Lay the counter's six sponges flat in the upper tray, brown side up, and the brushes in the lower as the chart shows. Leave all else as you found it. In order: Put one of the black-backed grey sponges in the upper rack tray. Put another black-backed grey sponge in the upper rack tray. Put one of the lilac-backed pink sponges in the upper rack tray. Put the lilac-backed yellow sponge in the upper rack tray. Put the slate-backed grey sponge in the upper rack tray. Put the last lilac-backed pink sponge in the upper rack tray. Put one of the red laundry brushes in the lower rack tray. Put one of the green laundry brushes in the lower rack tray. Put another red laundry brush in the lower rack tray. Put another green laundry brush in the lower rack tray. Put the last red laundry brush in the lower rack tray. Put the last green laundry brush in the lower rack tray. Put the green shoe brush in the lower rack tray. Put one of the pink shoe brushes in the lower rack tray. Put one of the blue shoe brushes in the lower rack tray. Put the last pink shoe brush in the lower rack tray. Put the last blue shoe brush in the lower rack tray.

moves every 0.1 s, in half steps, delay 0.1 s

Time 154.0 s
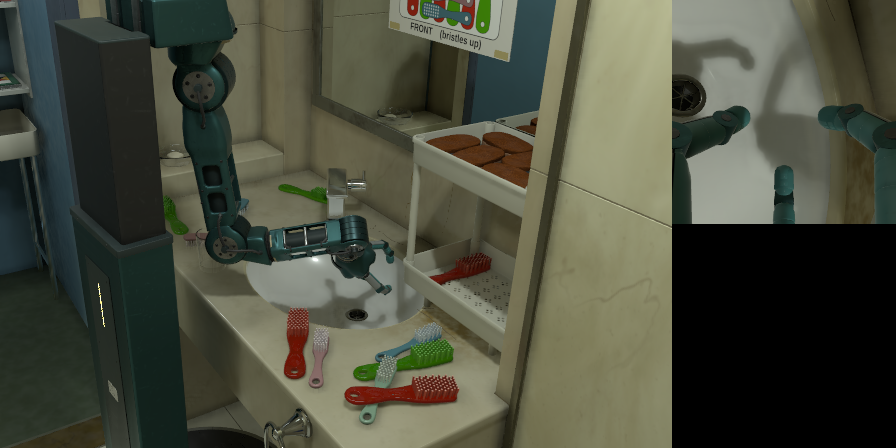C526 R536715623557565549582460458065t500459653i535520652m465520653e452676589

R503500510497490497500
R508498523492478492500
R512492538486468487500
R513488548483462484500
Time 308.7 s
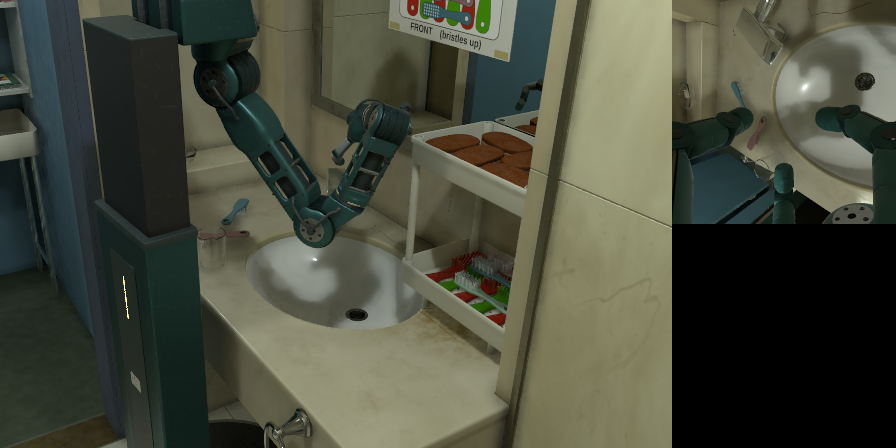C526 R517637622476576560511564423060t500462653i534519652m467519653e500661583

R455526611491474505500
R457532609489476511500
R461540608484480519500
R462548605480482524500
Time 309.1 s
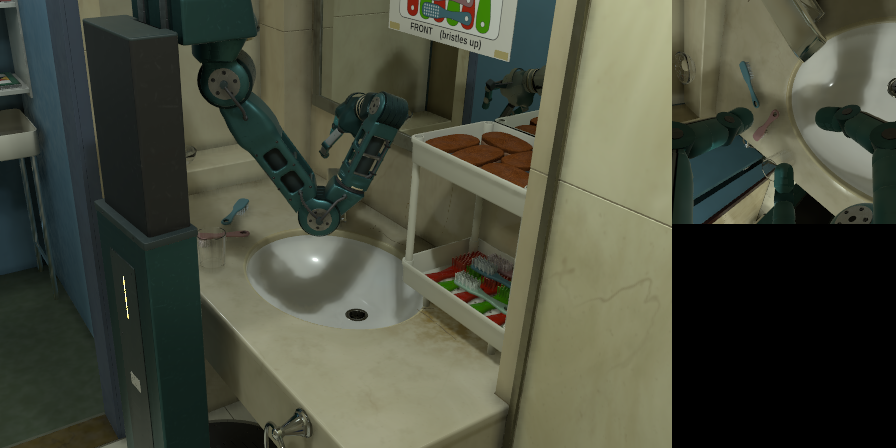C526 R507643645461579548523558422060t500462653i534519652m467519653e499663601

R462554604476484525500
R459560600472486518500
R455564595468488511500
R450566590466490503500
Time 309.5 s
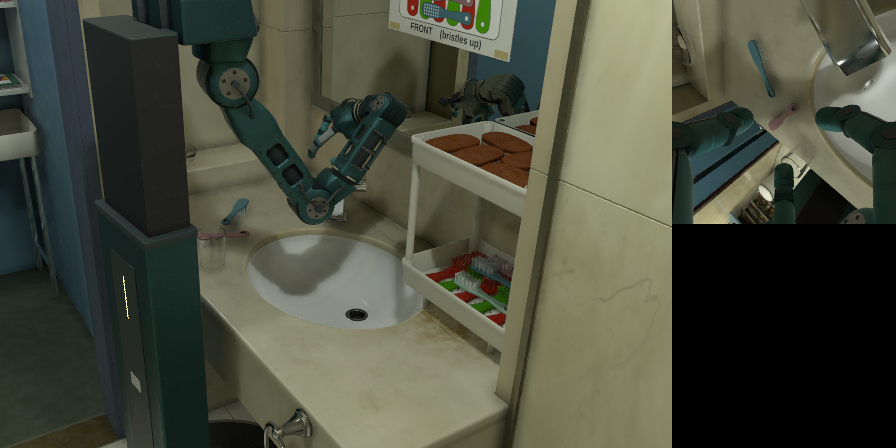C526 R498654667442577526525547416060t500462653i534519652m467519653e493664617

R446566585465490495500
R447562572470490487500
R450558561475490484500
R457554547478490481500
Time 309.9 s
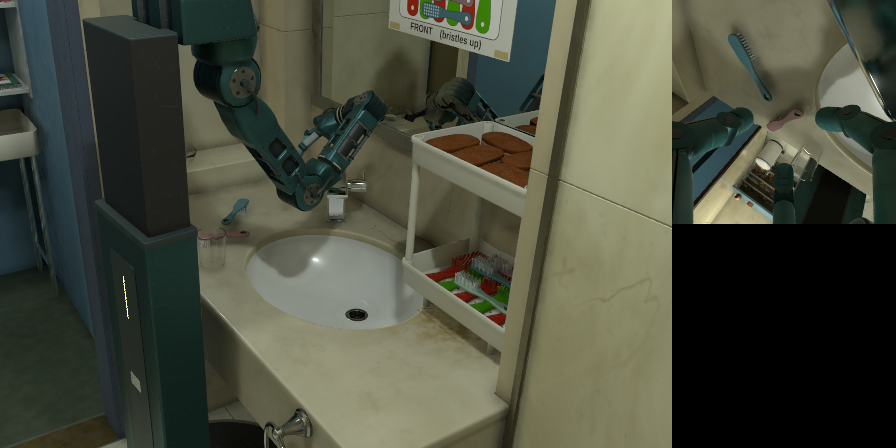C526 R486668684442582500534524409060t500462653i534519652m467519653e487663630

R459552534482488480500
R460556527486486477500
R459562525489484476500
R462556521492484479500
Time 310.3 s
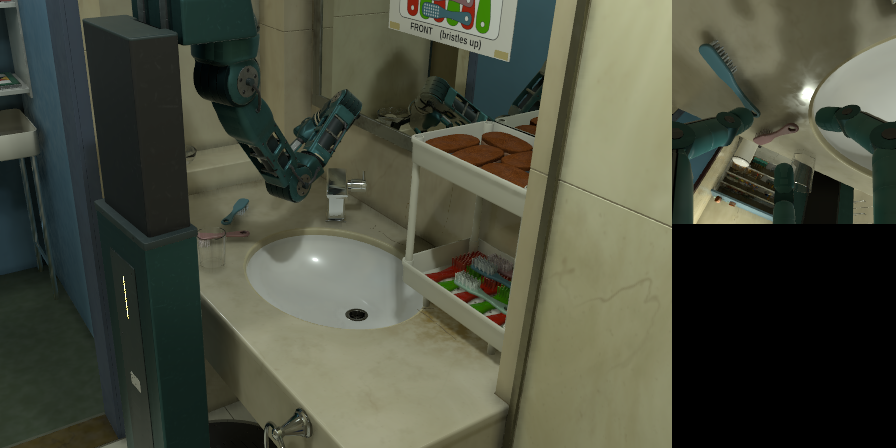C526 R477680692456588482545504411060t500462653i534519652m467519653e479662638

R471544514495486483500
R483524507497492490500
hold
hold
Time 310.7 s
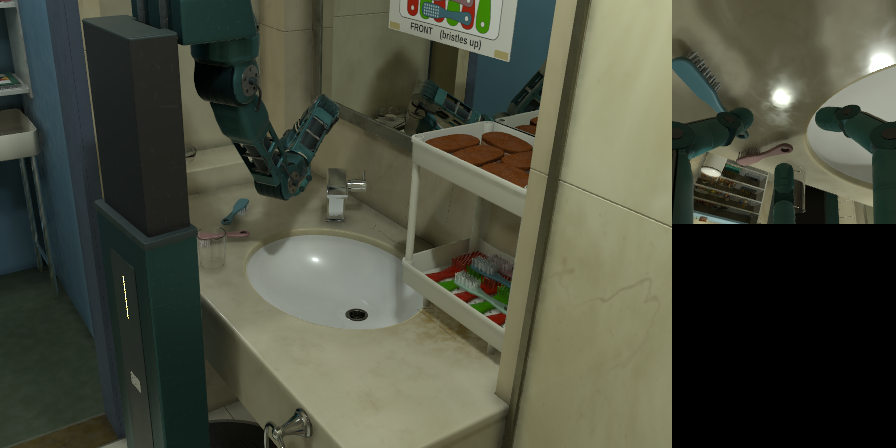C526 R471690695469591474554494416060t500462653i534519652m467519653e473662641

hold
B499500500
B492500500
B478500500
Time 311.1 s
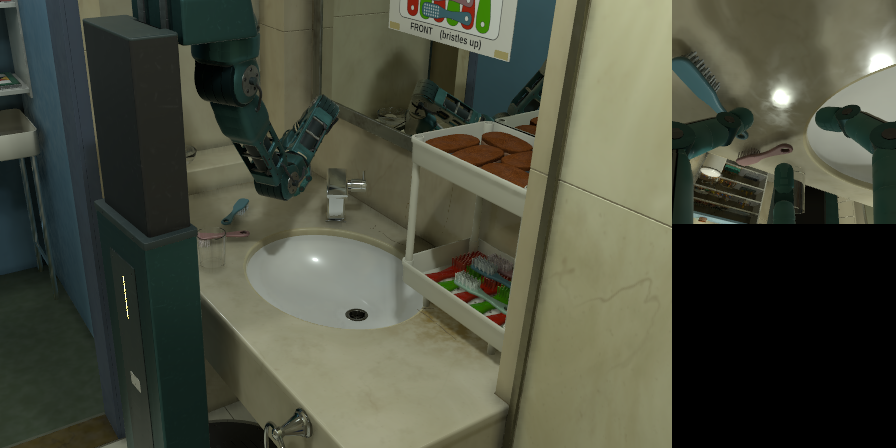C526 R471690695469591474553494416060t500462653i534519652m467519653e473662641

B463500500
R492494494501500498500 B452500501
B445500501
B442500501
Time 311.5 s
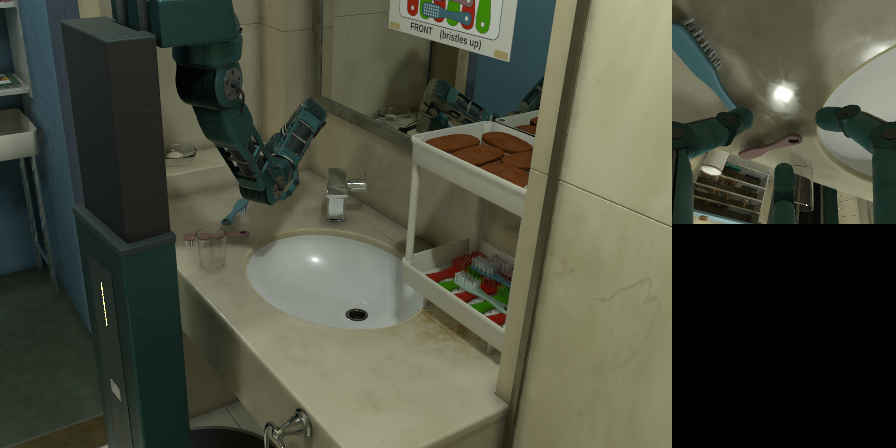C526 R461690687469591474553494416060t500462653i534519652m467519653e462662632

B445500501
B453500501
B465500500
B478500500
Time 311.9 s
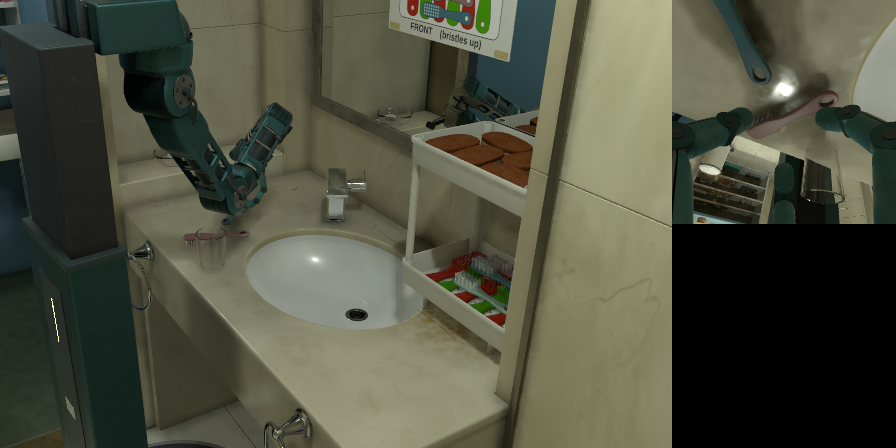C526 R441689671469592474553494416060t500462653i534519652m467519653e444663617

hold
hold
R505504505
hold
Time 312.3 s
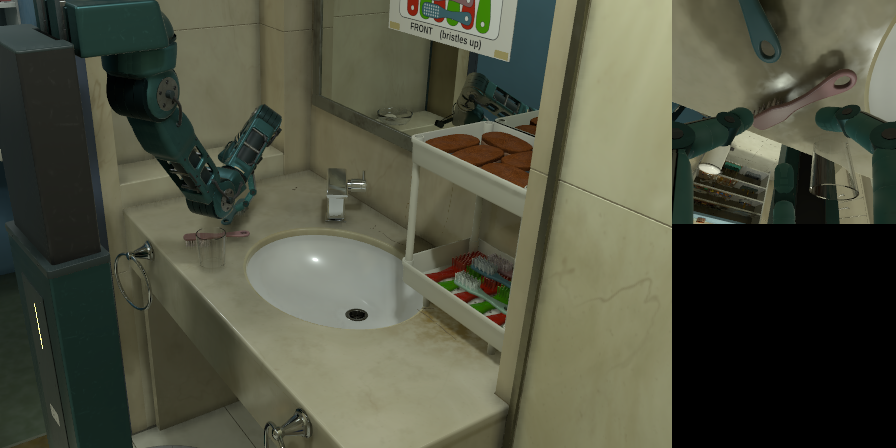C526 R437690668469592474554494416060t500462653i534519652m467519653e439663613

hold
hold
hold
hold
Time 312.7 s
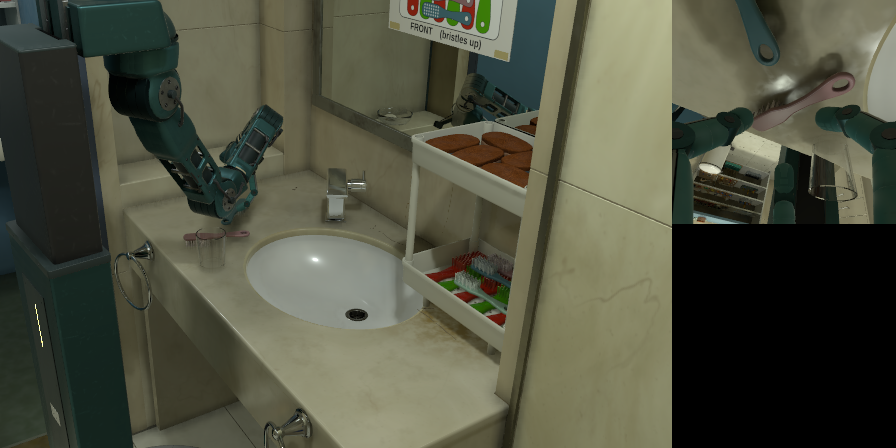C526 R437690668469592474554494416060t500462653i534519652m467519653e440662613

hold
R500492500e500492500
R499476498e500476500
R500460500e500462500
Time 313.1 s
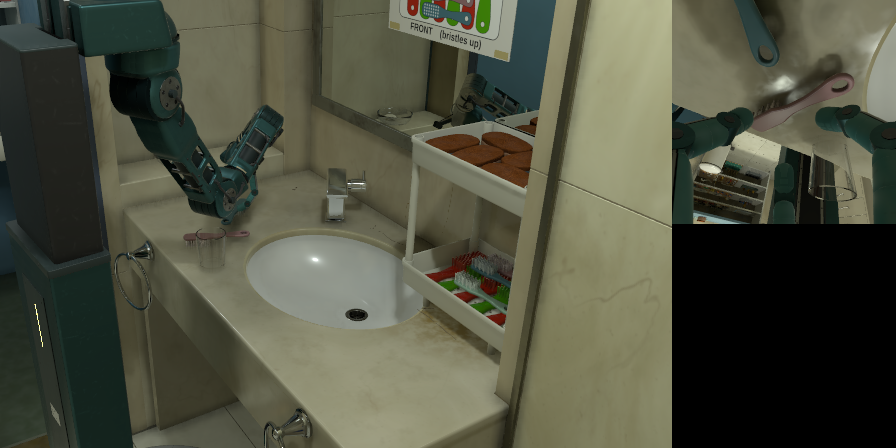C526 R438689668469591474553494416060t500462653i534519652m467519653e440662613

R500452500e501456502
R500450500e501456502
R500454500e501458502
R500466500e499460498
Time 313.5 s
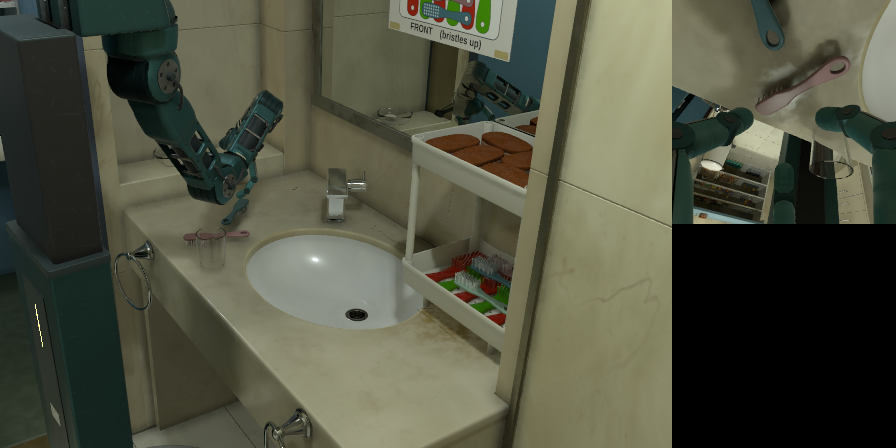C526 R438679668469592474553494416060t500462653i534519652m467519653e440653614

R500482500e499474496
hold
hold
R500500500
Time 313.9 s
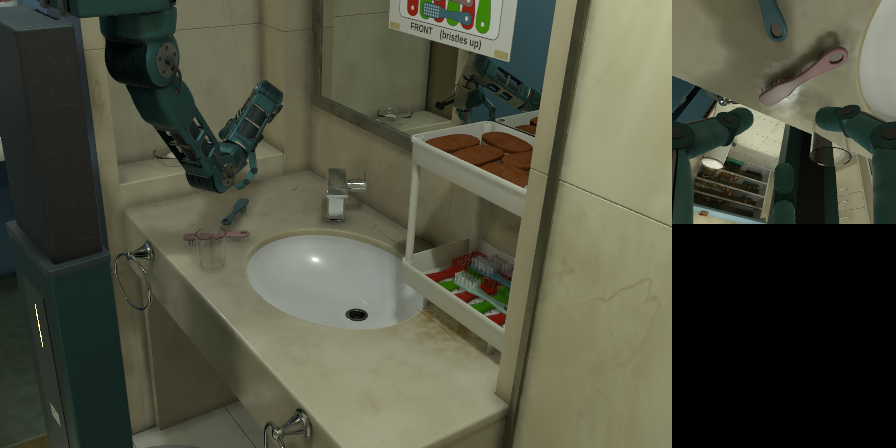C526 R438675668469592474554494416060t500462653i534519652m467519653e440647613

hold
hold
R494508502495504495500
R486522504488508487500
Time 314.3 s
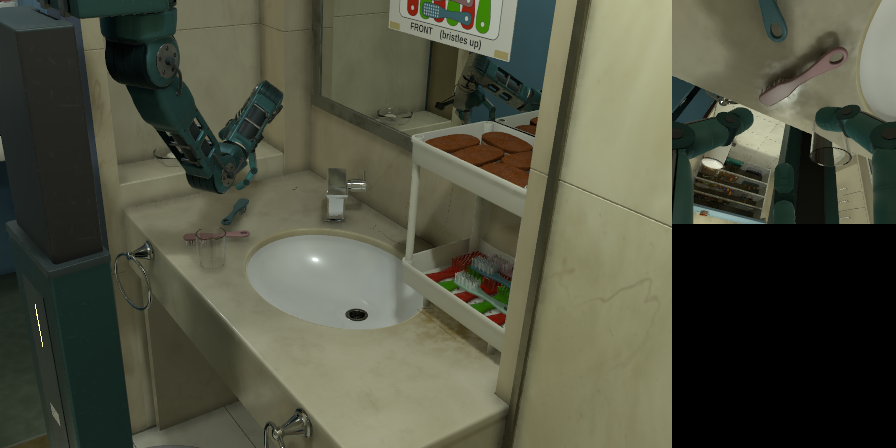C526 R438675668469592474553493416060t500462653i534519652m467519653e440648613

R478534504484514477500
R472542505480518472500
R470544504480520470500
R472542503483518469500
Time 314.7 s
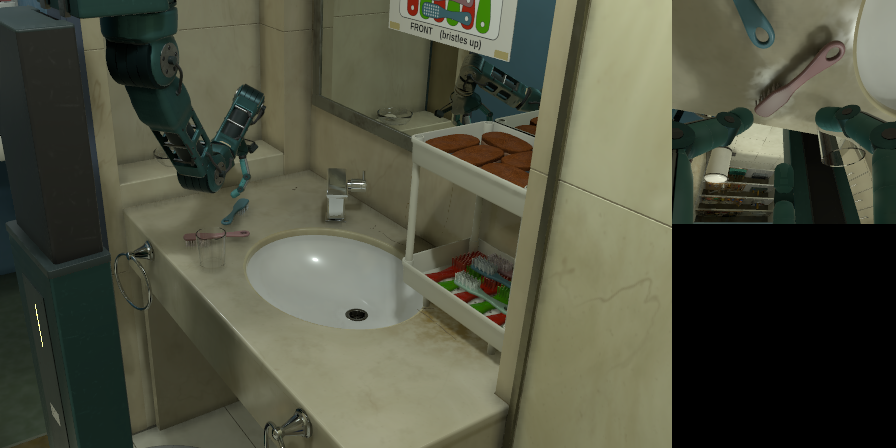C526 R433683669481591464541474413060t500462653i534519652m467519653e434648615

R478532502489514474500
R485522500493510481500
R492512500497506490500
R498506499499502496500
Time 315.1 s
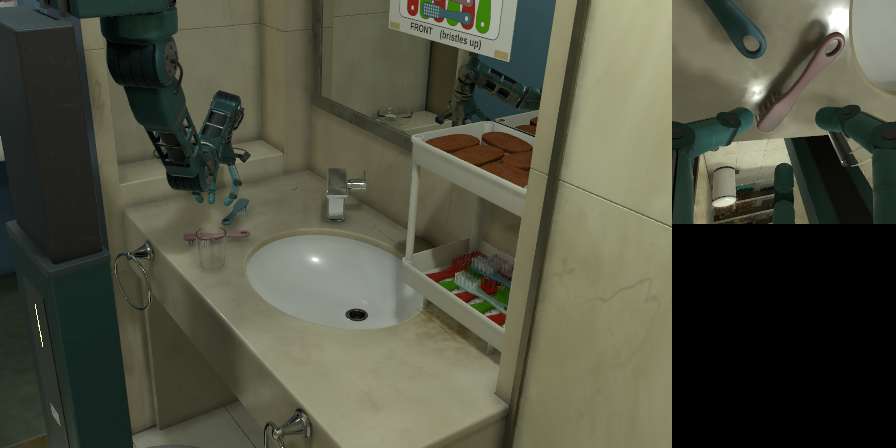C526 R429689669493590457526460412060t500462653i534519652m467519653e428649616

hold
hold
R488504485501500496500
R476512465501500489500
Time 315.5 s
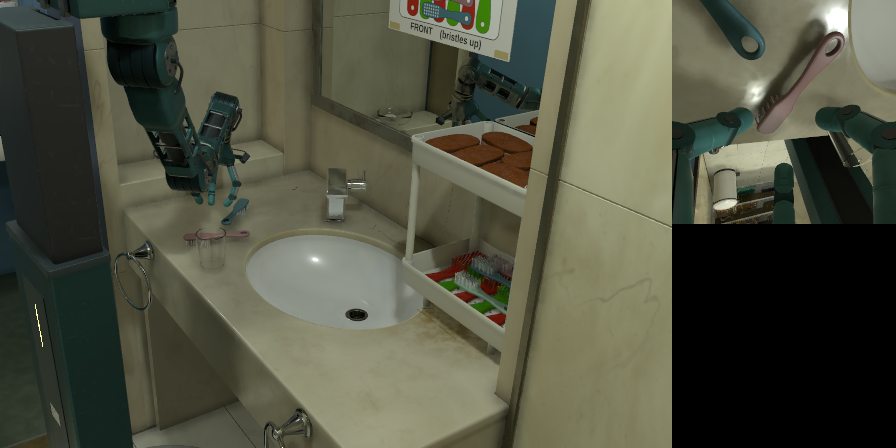C526 R429690669494590457525460412060t500462653i534519652m467519653e427649615

R466522451504500484500
R463528448504500482500
R469536453502500485500
R476542465503500487500
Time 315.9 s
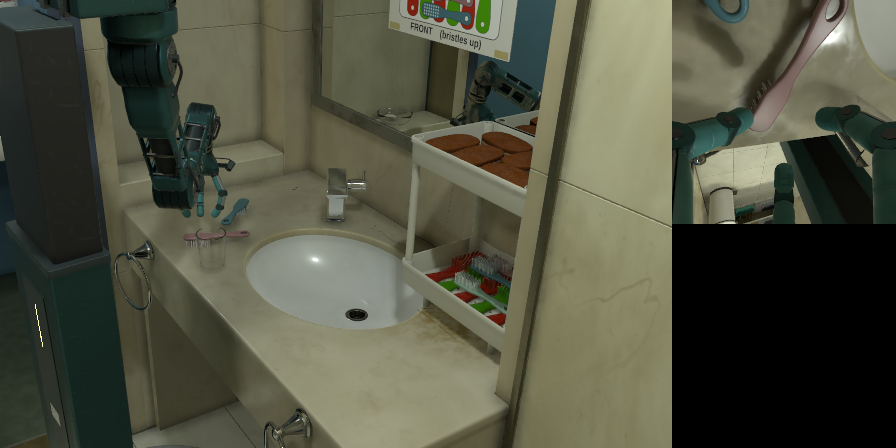C526 R422695659504591460521460411060t500462653i534519652m467519653e422655605

R487548481
R497546495
R500540500
R500532500
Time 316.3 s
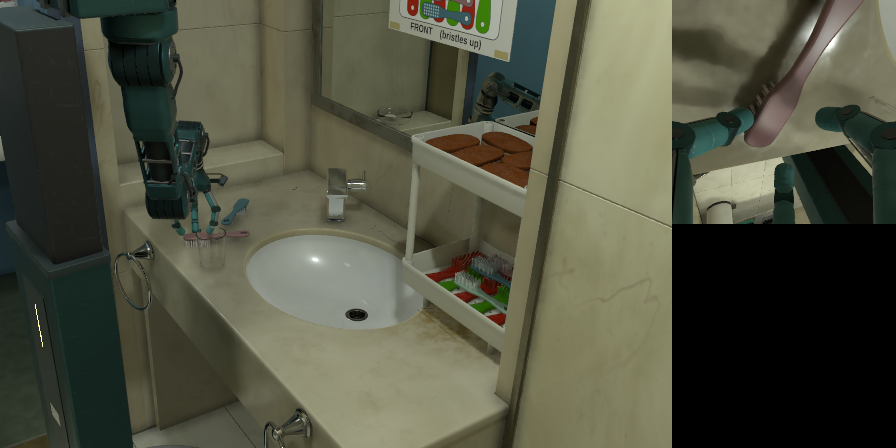C526 R420705655508591460519459411060t500462653i534519652m467519653e419657598

R499518498
hold
R500500500
hold
Rt500503500i498499500m503499500
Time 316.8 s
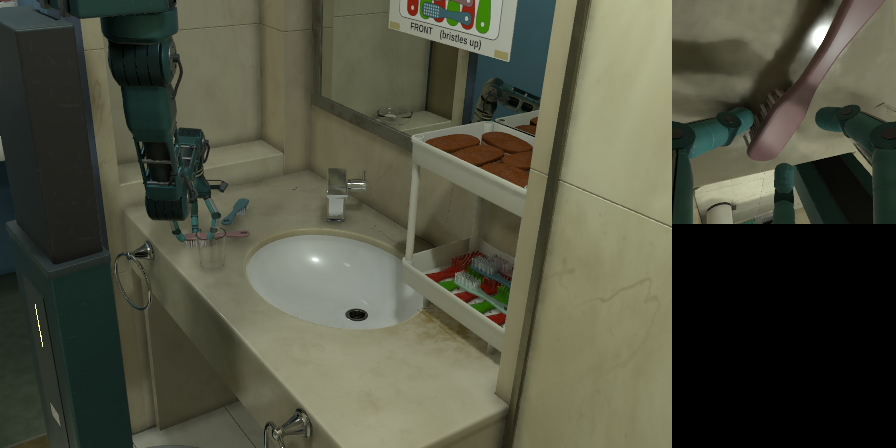C526 R420708655508591460519459411060t500462653i534519652m467519653e419658597

Rt500509500i493496500m507496500
Rt500512500i490494500m511494500
Rt500512500i490494500m511494500
Rt500502500i491495500m505497500
Rt500504498i497498498m505497497
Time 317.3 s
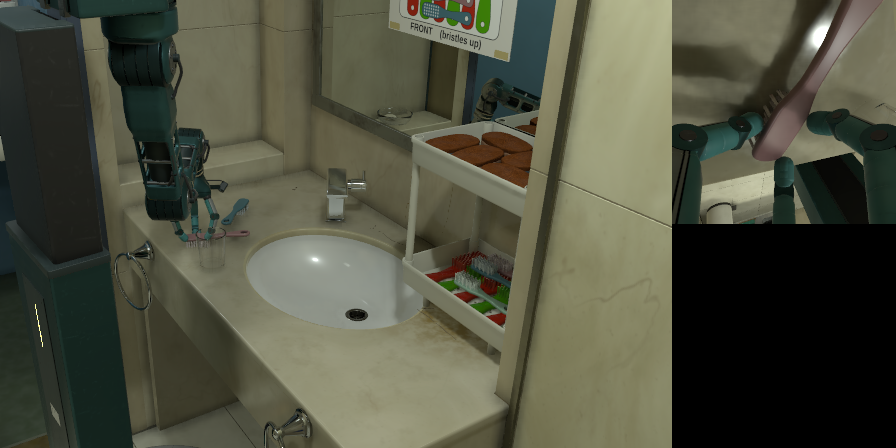C526 R420708655508591460519459411042t500472653i526515653m474515653e419658597

Rt500508496i493496496m510494495
Rt500513495i489494494m514492493
R502498501t500511496i489494495
R505480503502500501500t500512496i490494496m512493495
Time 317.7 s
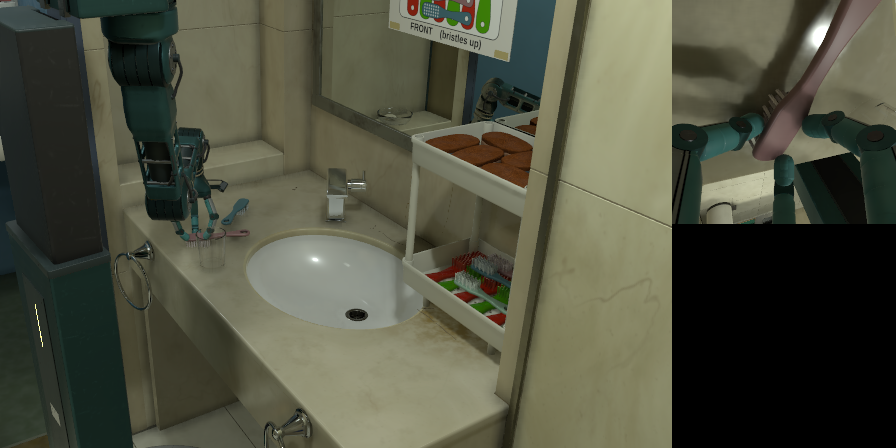C526 R420708655508591460519459411036t500473652i522513651m478513651e419658597

R509462510507498504500
R528458526520494511500
R546466541532492518500
R557478549539490523500
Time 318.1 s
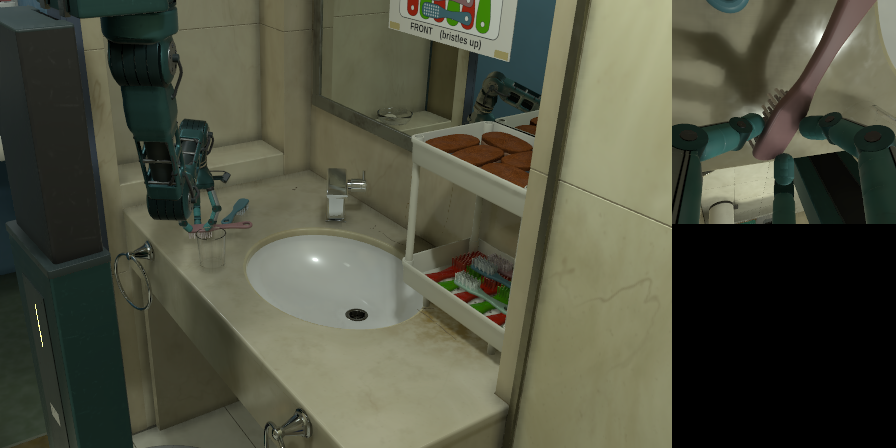C526 R422702658505594467522467408034t500472652i520512651m478512651e421658597

R559488550543492522500
R554492546540494516500
R545496538537496513500
R540500535536498511500i493495497
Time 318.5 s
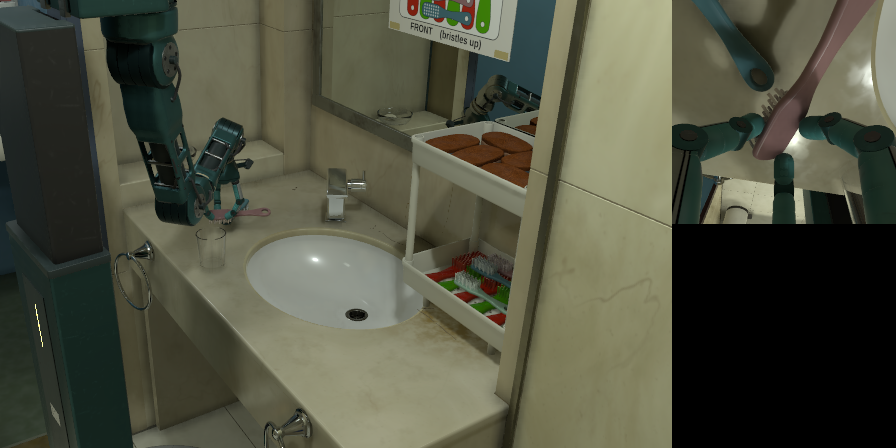C526 R434698669491600496531499405034t500472652i520512651m479512651e427658594

R538502533536500509500
R540504533536502509500
R540508533538504509500m510493495
R537512531537506507500m510493495
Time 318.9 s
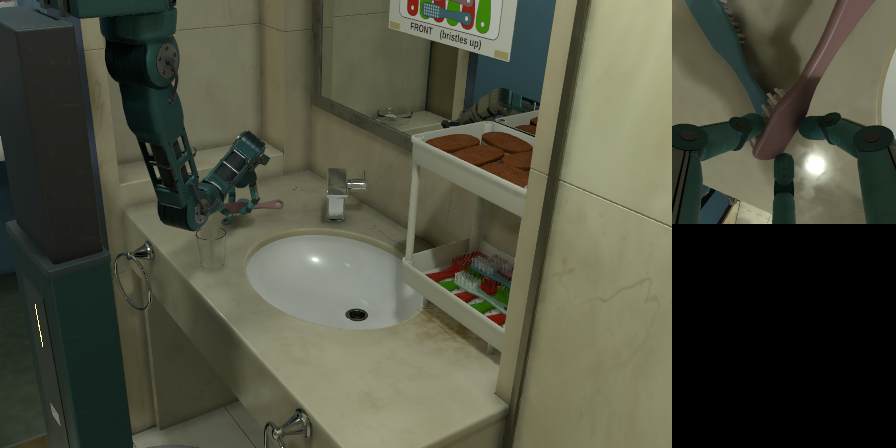C526 R443698678484596523530527408034t500472652i520512651m479512651e429659590

R534514528535506505500i493495496m510492495
R532518527532508504500m510492495
R530524525530512502500i493495496m510492495
R527530522527514501500m510492495
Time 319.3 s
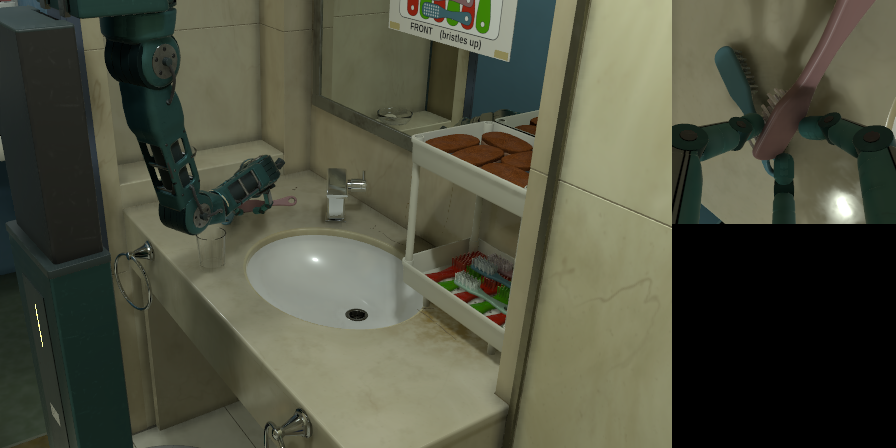C526 R450701685481586547524551417034t500472652i520512651m479512651e430660587

R524536518523514500500i493495497m510492496
R518536512515510500500i493495497m510492496
R510530506508506500500i493495497m510492495
R502516501i493495497m509492495
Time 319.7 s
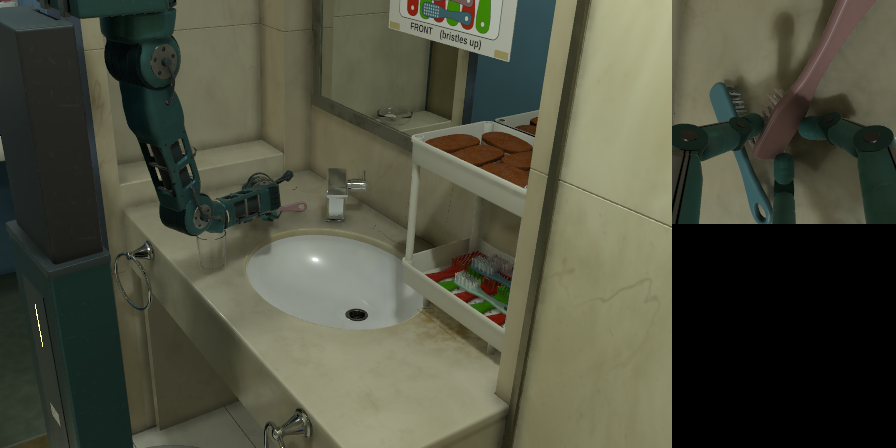C526 R456708689486577562516564425034t500472652i520512651m479512652e431660587

Ri494494497m509491495
Ri494494497m509491495
Ri494494497m509491495
R500502500t500509497i495496497m507493496
Rt500503499i498499499m502498499
Rt500499500i501500500m499500500
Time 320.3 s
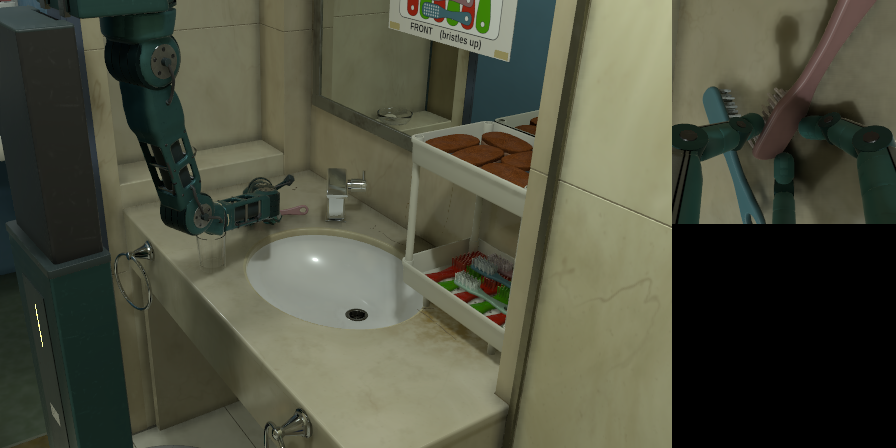C526 R456710689486576564515565426034t500472652i520512651m479512652e431660587

Rt500499500i501501500m499501500
Rt500498500i502501500m498501500
Rt500498500i503502500m497502500
Rt500495500i507504500m493504500
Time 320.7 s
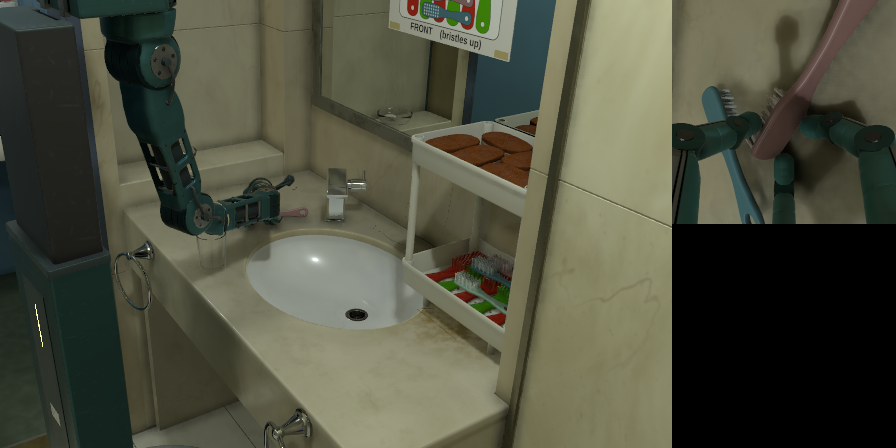C526 R456710689486576564515565426038t500469653i521512651m478513652e431660587

Rt500491500i509505501m490506501
Rt500494500i509505501m488507501
Rt500498500i509505502m489506502
R499502498i508505502m490506502
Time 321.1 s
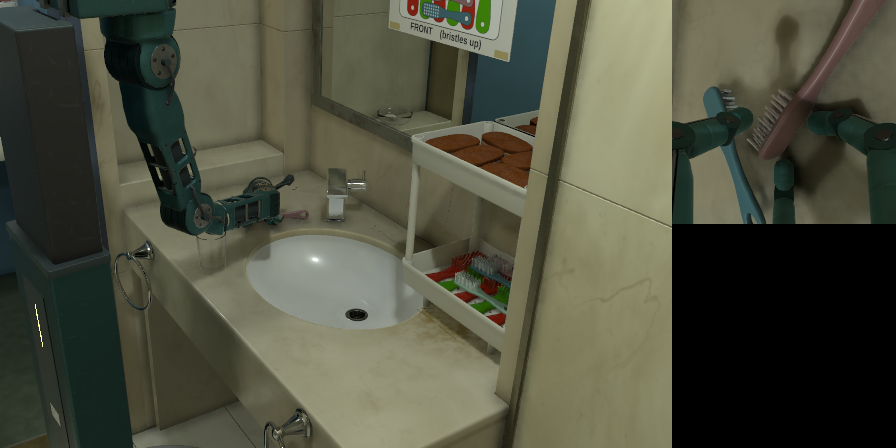C526 R456710689486576564516565426053t500462653i528516651m472516651e431659587

R501500489i508504502m490506502
R503496479
R503492474i506503501
R506488476
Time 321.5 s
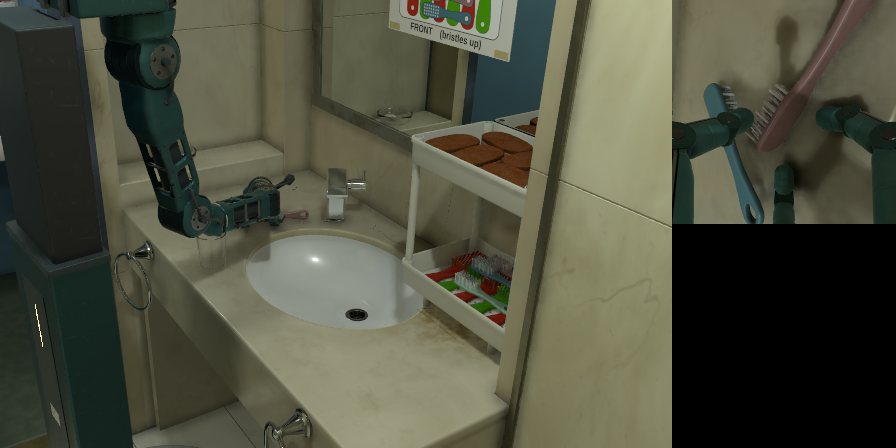C526 R456709687486576563516565426063t500463653i535520653m464521653e430660585

R507480479i499500500m499500500
R502478485498498499500i496498500m505497500
R502476493489496499500i496498499m506497499
R504476501481492497500
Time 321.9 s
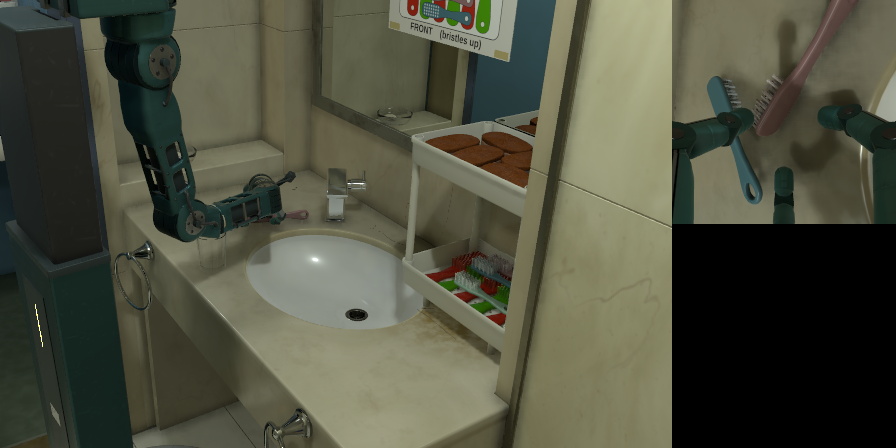C526 R457705683486577562517564425063t500463653i535520653m464521653e429661582

R504476514468490496500
R502478524459492494500
R501478533452496490500
R499478533447500487500
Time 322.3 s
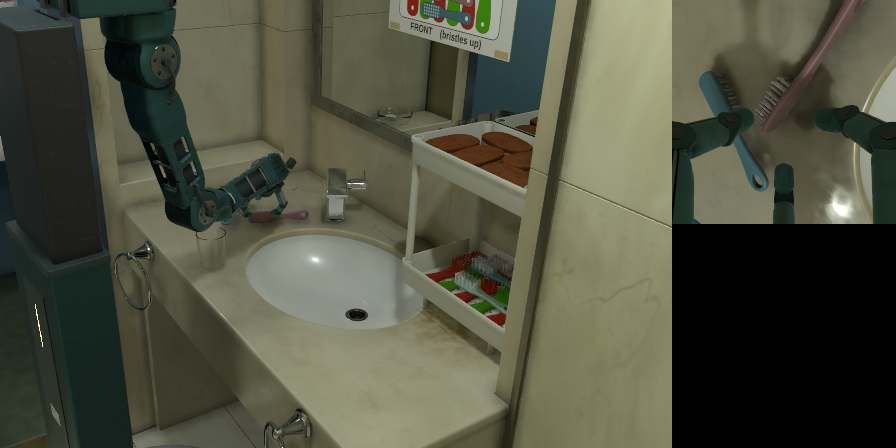C526 R458700685486591540523542412059t500463653i533519652m467519652e433659590

R496478530451504486500
R494478524459508486500
R495482518470508487500
R497488511478506489500
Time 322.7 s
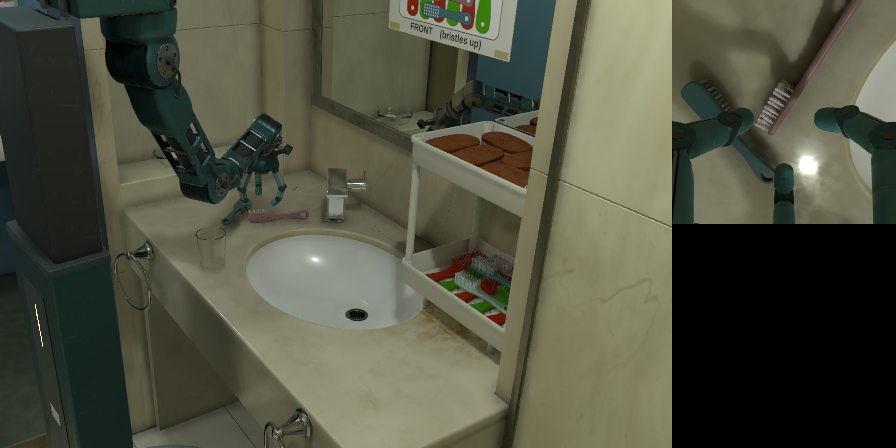C526 R457696691496600507522508403059t500463653i533519652m467519652e437651608

R499494504488504495500
hold
hold
hold
hold
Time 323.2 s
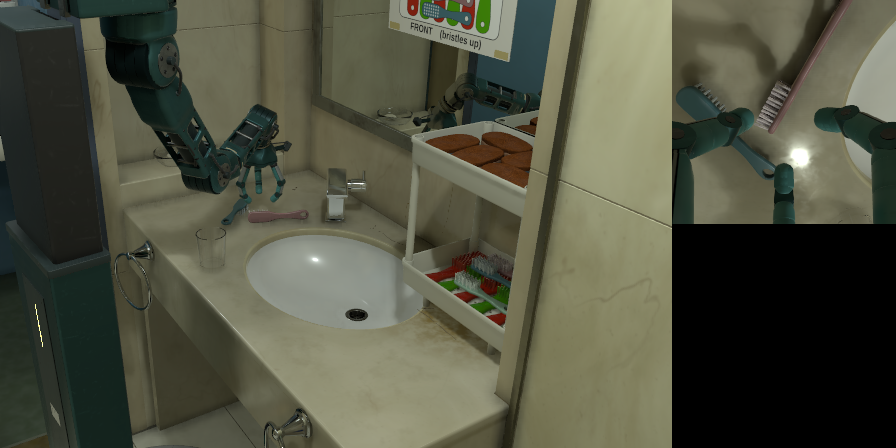C526 R457695691500600500520500402059t500463653i533519652m467519652e437648614

hold
R498502501
hold
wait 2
R502524499500496500500t500497500i502501500m498501500
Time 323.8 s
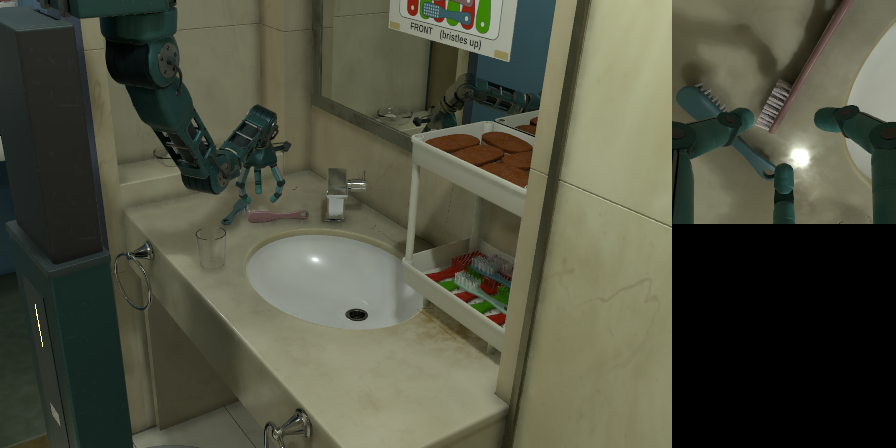C526 R457695692500600500520500402059t500463653i533519652m467519652e437648614

R504550501
R504560499499496498500
R502552499
R501536496
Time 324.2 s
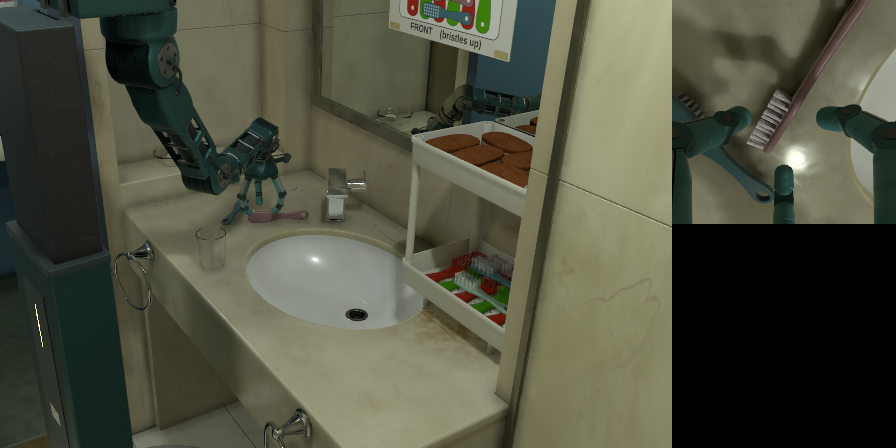C526 R458705691500600499523499403063t500460653i534520652m465520652e437648613

R502520491
R501508489
R503500489
R504494491
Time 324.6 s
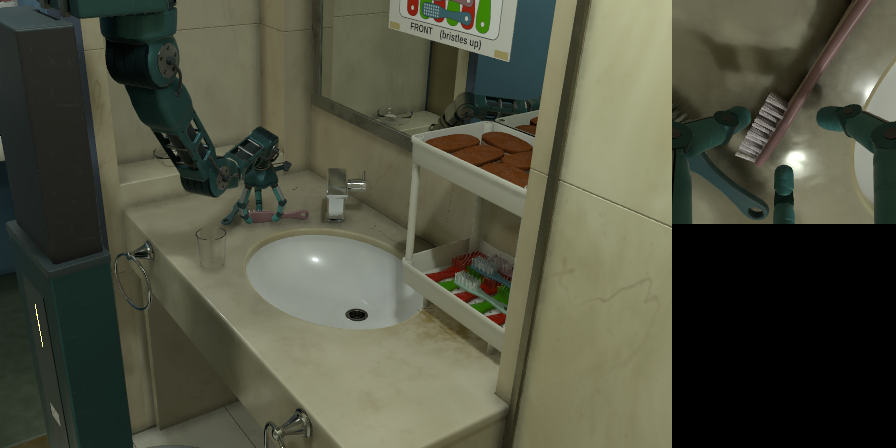C526 R458709690500600500523500403064t500460653i534520652m465520652e437649612

R502492493
R502492493
R502492491
R502492491
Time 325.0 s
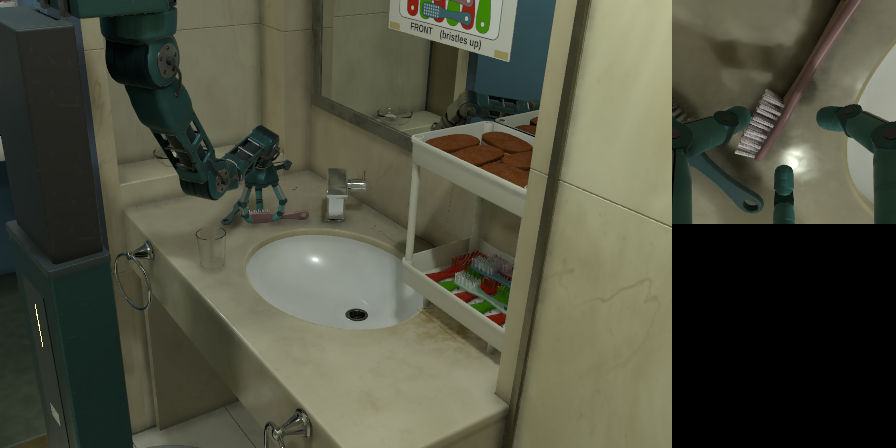C526 R458707688500600500523500403064t500460653i534520652m465520652e437650610

R502492491
R503494489
R503496489
R503496489
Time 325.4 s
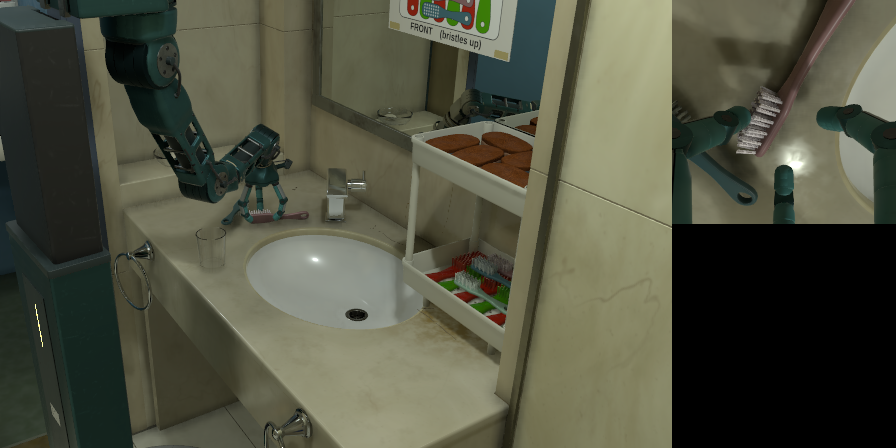C526 R459706686500600500523500403064t500460653i534520652m465520652e436651608

R503496487
R503498487
R503498487
R502490491
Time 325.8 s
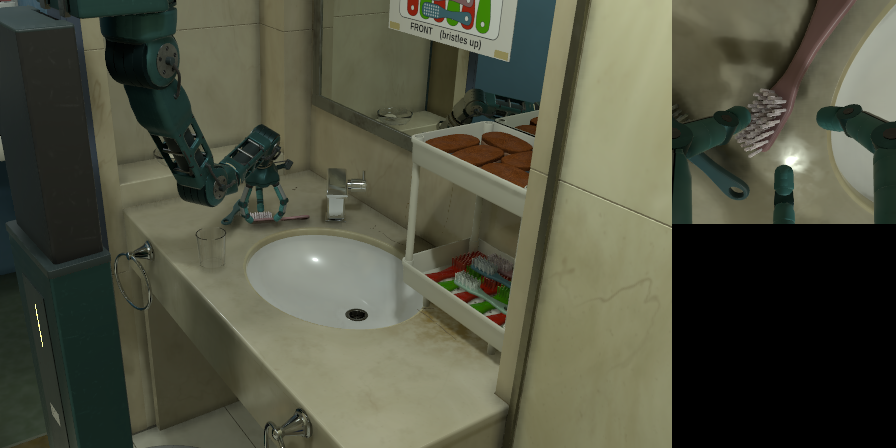C526 R459705683500600500523500403064t500460653i534520652m465520652e436652606

R501478498501500502500
R508460508507500502500
R515448519513500503500
R516452521516500504500
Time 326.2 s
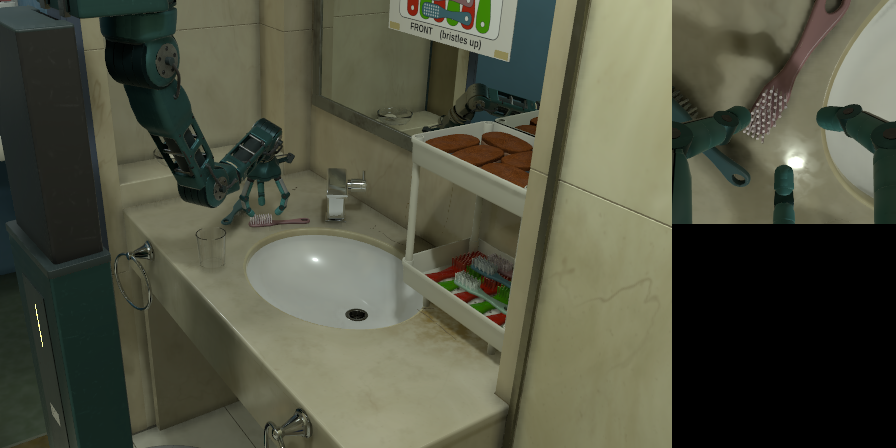C526 R461699684499600504523504403064t500460653i534520652m465520652e437652606

R515464519514500505500
R509480512509500502500
hold
hold
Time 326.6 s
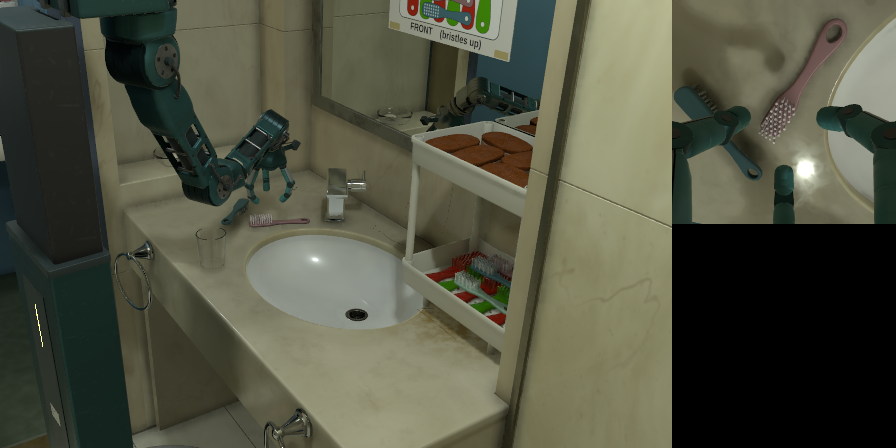C526 R463692687497599512523512403064t500460653i534520652m465520652e439652606

R486512495507502502500t500503500i498499500m502499500
R475528490514502505500
R472542487516502504500t500506499i493496499m507496499
R477548490515502502500t500503500i498499500m503498500
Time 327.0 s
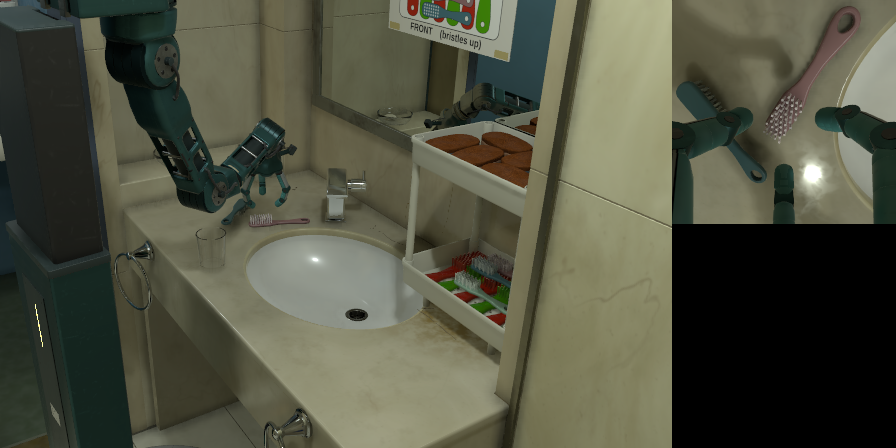C526 R460696686496598518522519404060t500462653i533519652m467519652e437654602

R486552493t500505499i495497499m505497499
R495550497t500500501i501501501m499500501
R499542502t500499500
R500534500
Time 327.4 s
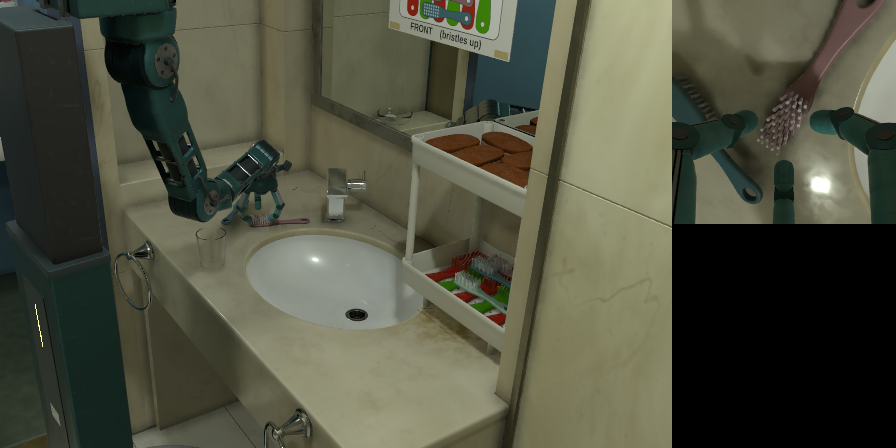C526 R457707685495597523521524405052t500466653i530517652m470517652e433657597

R500518500
R499506498
hold
hold
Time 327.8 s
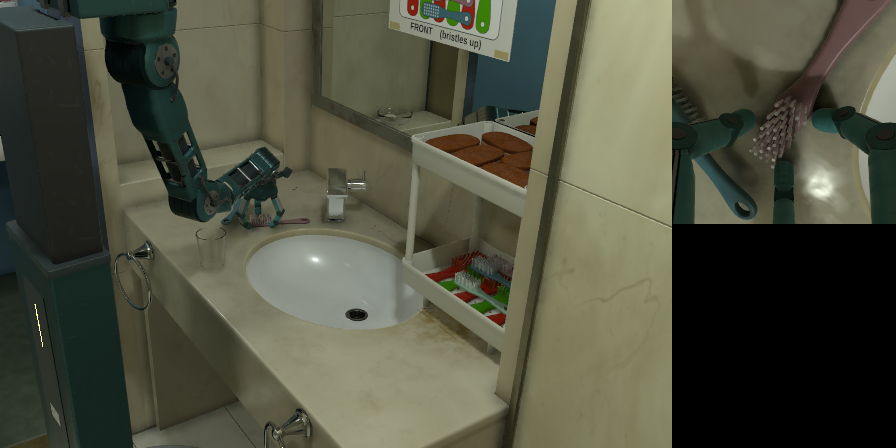C526 R457711685495597523521524405054t500464652i531518653m469518653e433657597

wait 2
Rt500505500i495497500m505497500
Rt500511500i490494500m510494500
Rt500511500i490494500
Rt500503499i495497498m505497498
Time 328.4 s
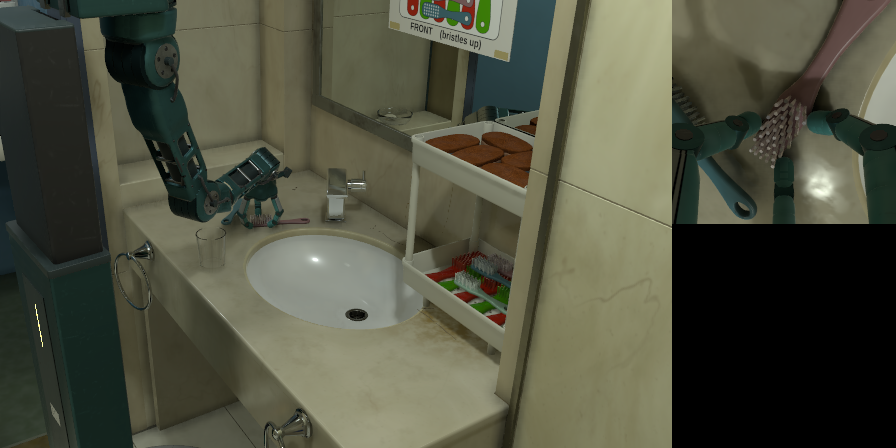C526 R457710685495597523521524405041t500471653i525515653m475514653e433657596

Rt500506497i491495495m508495496
Rt500510495i487492493m513493493
R500490500t500511496i490494496m511493495
R500470500t500512496m511493495
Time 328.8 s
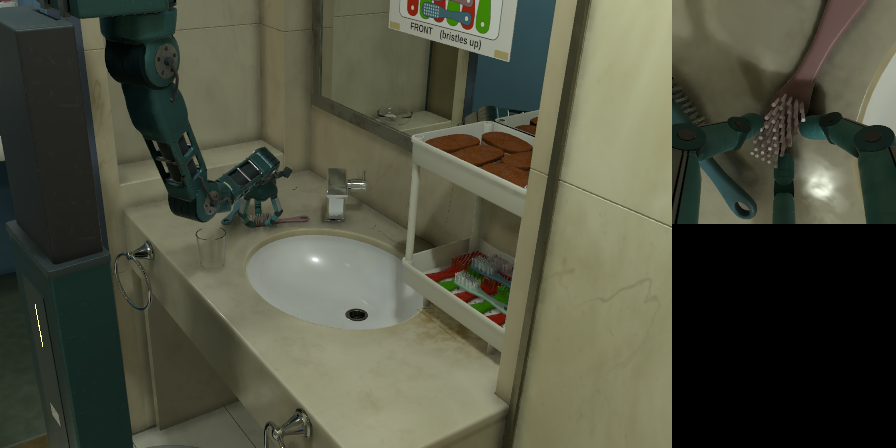C526 R457710685495597523521524405034t500472652i519511650m479512651e433657596

R502446493501502504500i495497499m510493496
R510424483503502510500i495496498m508494497
R524420458503506520500i495496498m508494497
R538428428504510532500i495496498m507493497
